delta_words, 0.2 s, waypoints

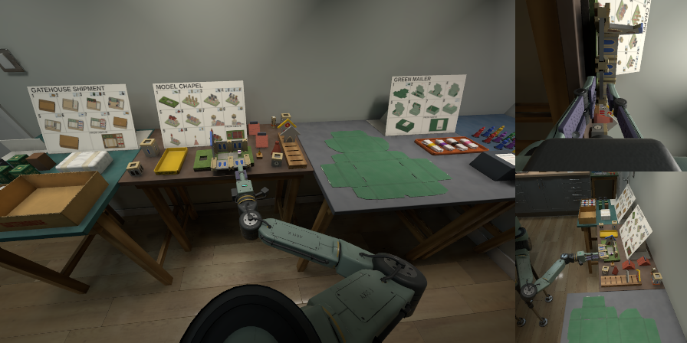R -68 472 512, -20 0 98, 0 -100 0, 18. Base. Head -5 43. Camera 1346, 0 68 73, 100 0 0

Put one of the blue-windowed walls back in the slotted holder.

R left 3 away 10 B500500500
